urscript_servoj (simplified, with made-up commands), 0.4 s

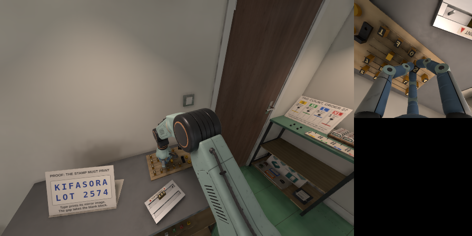R joints -8 40 87 -4 47 -87, 551 70 73, 0 -4 -100, -13 99 -4, 11, tips 0 -6 145, 15 8 146, -16 8 146. Torso joints 301. Base. Camera 54 178 726, 80 -31 -52, -36 -93 0
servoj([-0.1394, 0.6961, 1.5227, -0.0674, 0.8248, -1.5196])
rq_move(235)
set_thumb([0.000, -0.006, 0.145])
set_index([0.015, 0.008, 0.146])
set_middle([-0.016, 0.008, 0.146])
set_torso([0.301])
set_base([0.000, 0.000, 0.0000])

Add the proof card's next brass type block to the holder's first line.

servoj([-0.1981, 0.5155, 1.9107, -0.0467, 0.6172, -1.6269])
rq_move(255)
set_thumb([0.000, 0.002, 0.141])
set_index([0.002, 0.001, 0.139])
set_middle([-0.002, 0.002, 0.139])
